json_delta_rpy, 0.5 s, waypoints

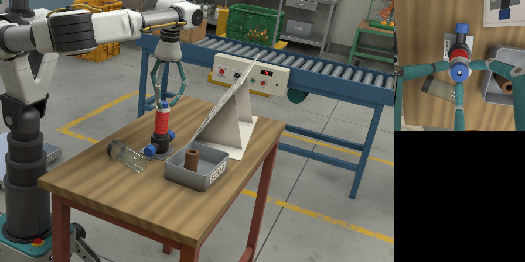R 483 105 176, 0 0 -100, 92 -38 0, 37, tips 0 -25 199, 21 12 200, -21 12 199. Camera 1107 -1084 704, -35 84 -41, 89 43 12

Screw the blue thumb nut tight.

{"arm": {"position": {"x": 0.5, "y": 0.1, "z": -0.4}, "rotation": {"roll": 0.1, "pitch": 0.0, "yaw": 51.0}, "thumb": {"thumb_x": 0.0, "thumb_y": -0.1, "thumb_z": 0.0}, "index": {"index_x": -0.4, "index_y": -0.3, "index_z": -0.1}, "middle": {"middle_x": 0.5, "middle_y": -0.5, "middle_z": 0.1}}}
